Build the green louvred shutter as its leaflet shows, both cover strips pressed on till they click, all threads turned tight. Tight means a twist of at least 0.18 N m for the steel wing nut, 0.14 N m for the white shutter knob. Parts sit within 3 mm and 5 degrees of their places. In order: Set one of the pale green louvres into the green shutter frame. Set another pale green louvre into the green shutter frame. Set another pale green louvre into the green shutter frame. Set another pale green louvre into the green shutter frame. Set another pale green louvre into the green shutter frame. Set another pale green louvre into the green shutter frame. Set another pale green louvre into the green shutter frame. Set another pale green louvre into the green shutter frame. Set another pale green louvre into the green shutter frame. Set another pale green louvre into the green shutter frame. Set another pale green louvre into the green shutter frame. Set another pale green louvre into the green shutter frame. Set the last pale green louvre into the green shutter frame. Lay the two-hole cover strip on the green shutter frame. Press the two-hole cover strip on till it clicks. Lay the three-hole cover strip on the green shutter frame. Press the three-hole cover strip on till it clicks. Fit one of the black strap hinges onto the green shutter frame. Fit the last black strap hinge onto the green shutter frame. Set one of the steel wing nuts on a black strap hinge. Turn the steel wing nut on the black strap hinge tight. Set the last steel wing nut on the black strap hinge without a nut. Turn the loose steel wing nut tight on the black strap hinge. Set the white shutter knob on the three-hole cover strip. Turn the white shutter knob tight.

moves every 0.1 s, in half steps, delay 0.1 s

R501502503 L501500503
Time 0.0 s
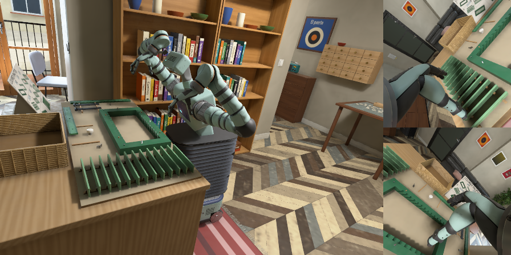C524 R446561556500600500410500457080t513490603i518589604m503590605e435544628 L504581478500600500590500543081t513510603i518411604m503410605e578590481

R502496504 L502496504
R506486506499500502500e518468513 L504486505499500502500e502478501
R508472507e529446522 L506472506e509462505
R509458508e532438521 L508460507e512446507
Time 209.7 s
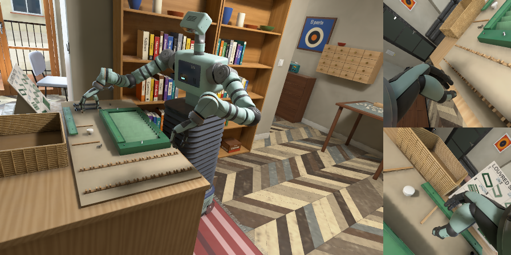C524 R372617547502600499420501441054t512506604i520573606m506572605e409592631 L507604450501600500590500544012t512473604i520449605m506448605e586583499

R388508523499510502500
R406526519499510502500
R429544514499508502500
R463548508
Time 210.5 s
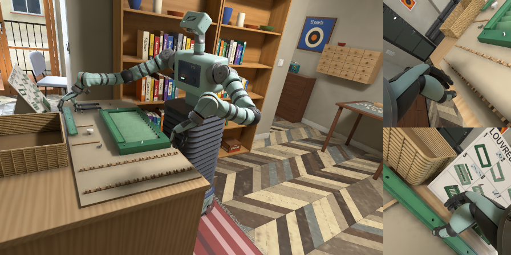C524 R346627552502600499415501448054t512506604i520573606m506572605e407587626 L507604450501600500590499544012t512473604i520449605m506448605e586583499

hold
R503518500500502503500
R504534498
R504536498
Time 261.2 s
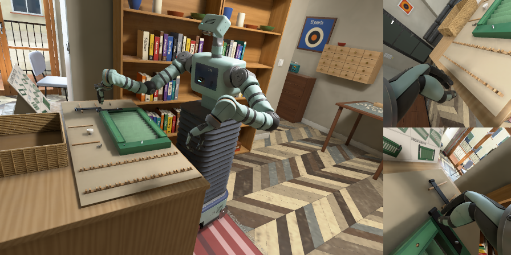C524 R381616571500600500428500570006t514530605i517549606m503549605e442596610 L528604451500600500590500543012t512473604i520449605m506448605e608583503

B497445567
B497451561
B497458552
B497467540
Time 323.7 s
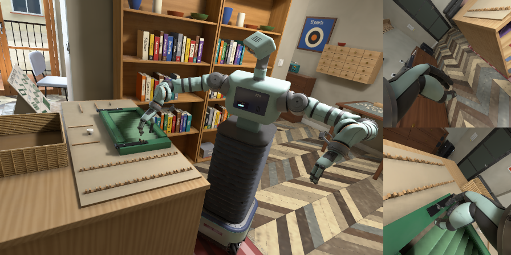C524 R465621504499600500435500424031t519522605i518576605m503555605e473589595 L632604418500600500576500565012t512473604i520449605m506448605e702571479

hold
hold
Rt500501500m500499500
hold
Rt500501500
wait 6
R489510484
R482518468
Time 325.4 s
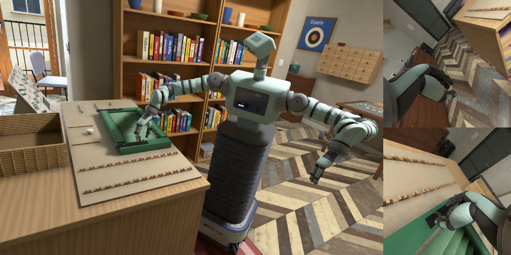C524 R462625496501600501435501424029t519523605i518576605m503554605e475593587 L632604418500600500576500565012t512473604i520449605m506448605e702571479

R496518499
hold
hold
hold
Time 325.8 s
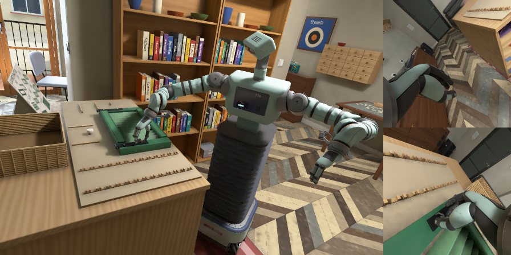C524 R461628495500600500435500424029t519523605i518576605m503554605e475594587 L632604418500600500576500565012t512473604i520449605m506448605e702571479

Rt500509500m500493501
Rt500512499
Rt500511499
Rm501496499
Rt500509498m501494497
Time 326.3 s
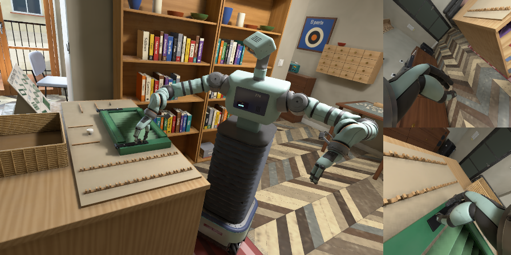C524 R461628495500600500435500424019t519531605i518576605m503549606e475594587 L632604418500600500576500565012t512473604i520449605m506448605e702571479

Rt500512496m501492496
Rt499515494m500491495
Rm500491495
Rt497512494
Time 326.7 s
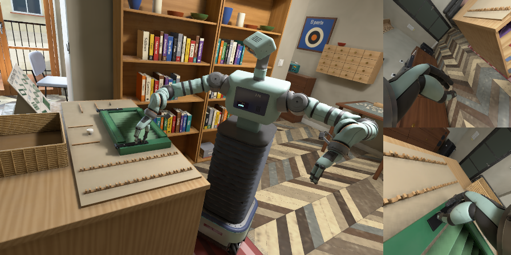C524 R462628496500600500435500424012t520536604i518576605m503546605e475594587 L632604418500600500576500565012t512473604i520449605m506448605e702571479

Rt496510494m500494497
hold
hold
R495504497500532500500
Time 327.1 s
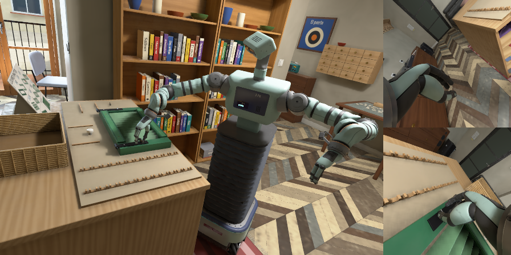C524 R462628496500600501435500424010t520537602i518576605m503543603e475594587 L632604418500600500576500565012t512473604i520449605m506448605e702571479

R495504495500564500500
R495504495500574500500t498497502m501505503
R495504495500576500500t496496503m503509505
R495506495502578502500t495495504m504512506
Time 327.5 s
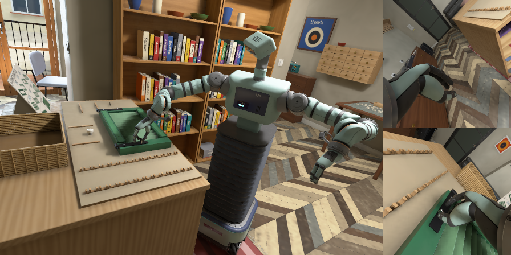C524 R462628495501600500408501461012t520536603i518576605m503545604e477596577 L632604418500600500576500565012t512473604i520449605m506448605e702571479

R495508495502572502500t494497502m505511505
R495506497500542502500t496500500m501503501
R494506499500514500500t499505498m498495497
Rt502508496m497492496
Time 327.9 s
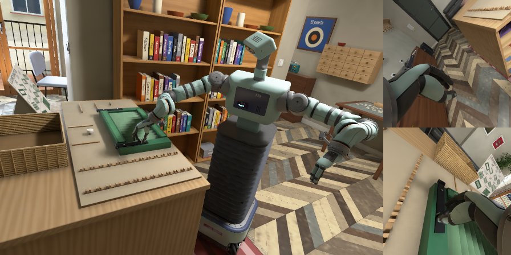C524 R462628495500600500400500501022t515531606i518576605m507555609e480597569 L632604418500600500576500565012t512473604i520449605m506448605e702571479

Rt502508496m498494497
R493508496502504500500t502508495m498494498
R491508496502528500500t502510494m498493497
R491508496500548500500t502514493m499491496e510484457
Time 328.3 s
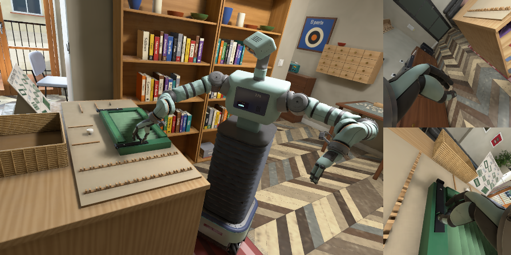C524 R462628495500600501400500506015t518534603i518576605m503548606e481597566 L632604419500600500576500565012t512473604i520449605m506448605e702571479

R491508494500534500500t502516492m501492496e504480468
R491506496
Rm503496498
hold
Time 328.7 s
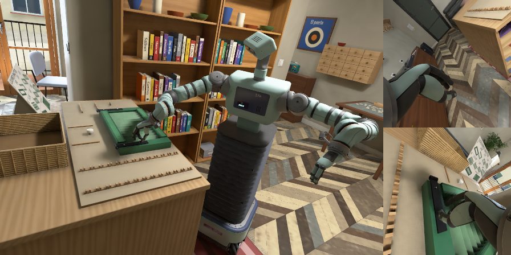C524 R462628495500600501403500525010t520537601i518576605m503544604e481595563 L632604418500600500576500565012t512473604i520449605m506448605e702571479

R491506496t502509496m500501500
Rt500479504m498511500
Rt501471503m497510499
Rt502469503m497510498
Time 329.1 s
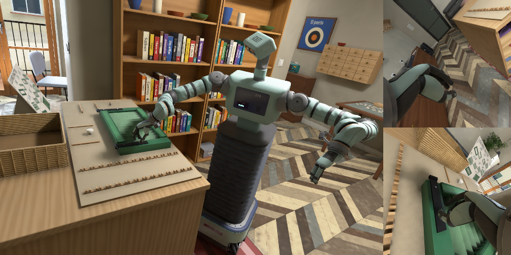C524 R461628495500600501403500525020t522530603i518576605m503549604e481595563 L632604418500600500576500565012t512473604i520449605m506448605e702571479

Rt498484500m500505500
Rt497502500m501501502
Rt496511500m502499503
Rt498512500
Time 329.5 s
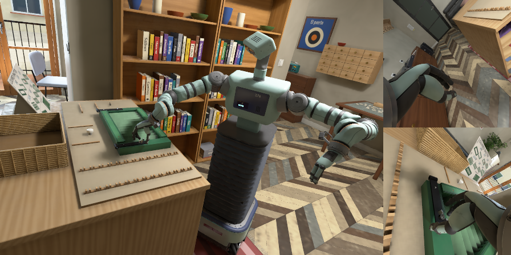C524 R461628495500600501403500525042t520511605i518576605m502556604e481595563 L632604418500600500576500565012t512473604i520449605m506448605e702571479

hold
Rt500504500
Rt500502500
hold
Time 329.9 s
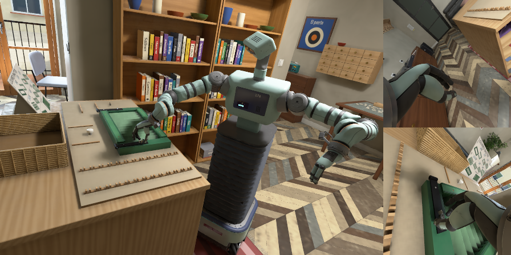C524 R461628495500600501403500525031t519521605i518576605m503555605e481595563 L632604418500600500576500565012t512473604i520449605m506448605e702571479

hold
R495488497500496500500e490474498
R492472498500490500500e483460505
R491482502500474500500
R491496504500458498500
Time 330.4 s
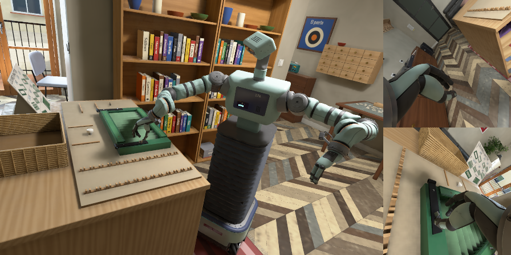C524 R461623495499600500401499515031t519522605i518576605m503555605e479591566 L632604418500600500576500565012t512473604i520449605m506448605e702571479

R489502506500450498500
R489504506500450500500e491508543
R491506506500450500500e491506543
R491506506498450498500e489498545
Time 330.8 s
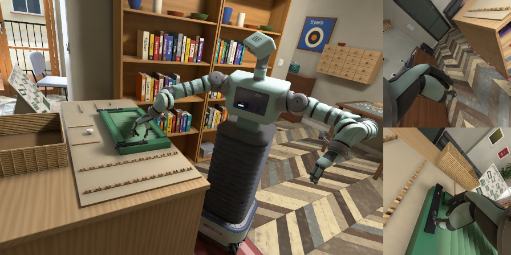C524 R460622497499600501403499476031t519522605i518576605m503555605e477593576 L632604418500600500576500565012t512473604i520449605m506448605e702571479

R491506504498450498500
R489504504500450498500
R489504506500450498500
R491504506500450500500
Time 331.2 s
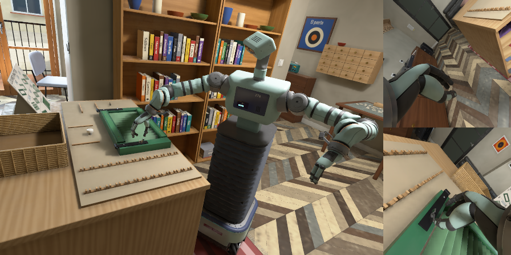C524 R458622499500600501419500441031t519522605i518576605m503555605e475593586 L632604418500600500576500565012t512473604i520449605m506448605e702571479

R491504506500450500500
R491504506498450498500
R491504506498450498500
R489504506500450500500
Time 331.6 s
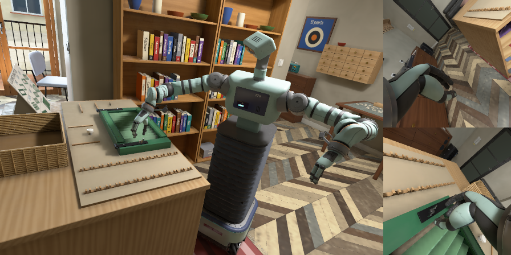C524 R457622500500600500448500415031t519522605i518576605m503555605e474592592 L632604418500600500576500565012t512473604i520449605m506448605e702571479

R489504504500450500500
R491504506500450498500
R491504506500450498500
R489502506500450500500
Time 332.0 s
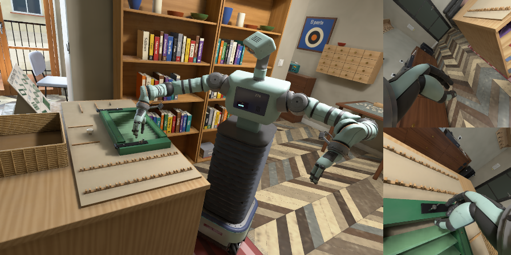C524 R456622502500600500484500401031t519522605i518576605m503555605e474592594 L632604418500600500576500565012t512473604i520449605m506448605e702571479

R489504504500450500500
R491504504500450500500
R491504506500450500500
R489502504500452500500
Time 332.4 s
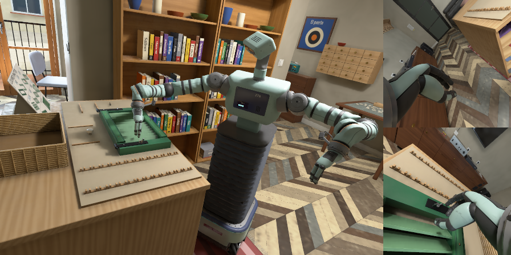C524 R455622503500600500523500403031t519522605i518576605m503555605e475592590 L632604418500600500576500565012t512473604i520449605m506448605e702571479

R489504502502460500500
R491504502502472500500
R494504501500486500500
hold
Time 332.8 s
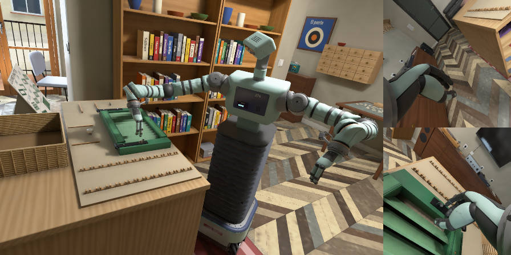C524 R454622504500600500544500410031t519522605i518576605m503555605e475592585 L632604418500600500576500565012t512473604i520449605m506448605e702571479

hold
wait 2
R495502497
R493502496
hold
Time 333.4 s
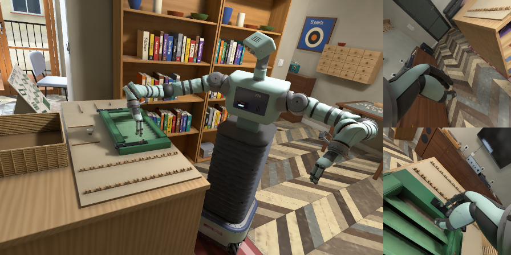C524 R454622504500600500544500410031t519522605i518576605m503555605e475592585 L632604418500600500576500565012t512473604i520449605m506448605e702571479

hold
hold
Rt500502500m500499500
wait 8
R507508483500490500500
R523512468500478500500
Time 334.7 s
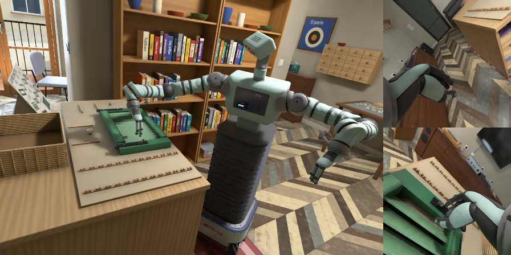C524 R454622504500600500545500411029t519524605i518576605m503554605e475592583 L632604418500600500576500565012t512473604i520449605m506448605e702571479

R529516459500474500500
R527520458500474500500
R516524473500484500500
R502526490500494500500
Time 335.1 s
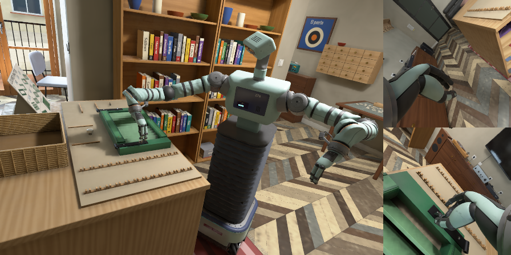C524 R461625496500600500561500420029t519524605i518576605m503554605e477594574 L632604418500600500576500565012t512473604i520449605m506448605e702571479

R494520499
R494510499
hold
hold
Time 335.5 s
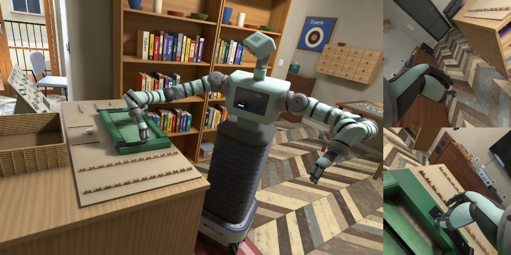C524 R461628496500600500562500421029t519524605i518576605m503554605e477594574 L632604418500600500576500565012t512473604i520449605m506448605e702571479

Rt499507500m500494500
Rt500512499m500493500
hold
Rt500508499
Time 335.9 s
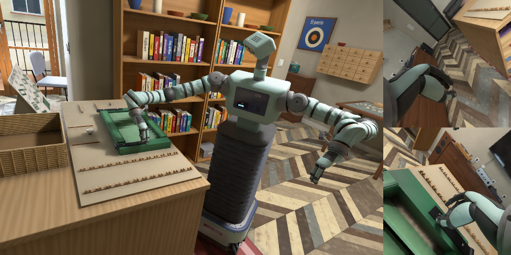C524 R461628495500600500562500421020t519530605i518576605m503549606e477594574 L632604418500600500576500565012t512473604i520449605m506448605e702571479

Rt500511497m500497499
Rt500514495m501495498
Rt500515494m501494498
Rt499514494m501494497
